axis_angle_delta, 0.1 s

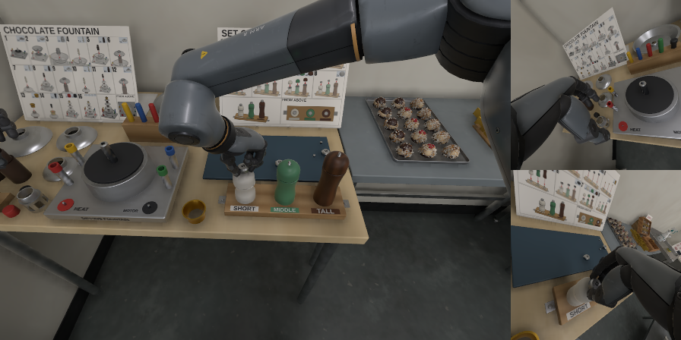R 492 28 992, 0 1 -100, 63 -77 -1, 16, tips 16 29 123, 25 62 124, 6 61 124, -13 41 58. L 439 445 1107, 0 1 -100, -88 -47 -1, 60, tips 16 -8 124, 27 -85 125, 6 -85 125, -13 -40 66. Base. Head 0 49. Camera 128 0 1394, 66 0 -75, 0 -100 0

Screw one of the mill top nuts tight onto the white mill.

right position: 0.1 0.0 0.0; rotation: 0.00 0.00 -1.00 27.3; gripper: 0.2; thumb: 0.3 1.5 -0.4; index: 0.0 -0.5 -0.1; middle: 0.0 -0.8 -0.3; ring: 0.0 0.1 -0.1
left position: 0.0 0.0 0.0; thumb: 0.0 0.0 0.0; index: 0.0 0.0 0.0; middle: 0.0 -0.1 0.0; ring: 0.0 0.0 0.0
base: 0.0 0.0 0.0
